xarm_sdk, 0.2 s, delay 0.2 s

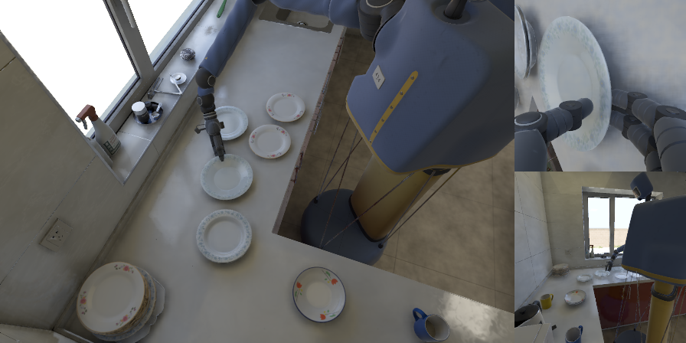R 666 -285 38, -1 69 -72, 0 -72 -69, 18, tips 0 -21 176, 15 20 178, -15 19 179. Base. Camera 717 550 1253, -13 -50 -86, -96 29 -2
arm.set_servo_cartesian([665.6, -285.0, 38.4, -136.1, 0.1, 0.5])
arm.set_gripper_position(98)
arm.move_thumb(0.0, -20.5, 176.3)
arm.move_index(15.2, 19.7, 177.8)
arm.move_middle(-15.2, 19.3, 178.6)
base.move(0.0, 0.0, 0.0)

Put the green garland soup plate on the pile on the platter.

arm.set_servo_cartesian([666.2, -267.0, 32.5, -136.1, 0.0, 0.4])
arm.set_gripper_position(72)
arm.move_thumb(0.0, -14.6, 176.3)
arm.move_index(15.2, 20.7, 177.8)
arm.move_middle(-15.2, 19.3, 177.6)
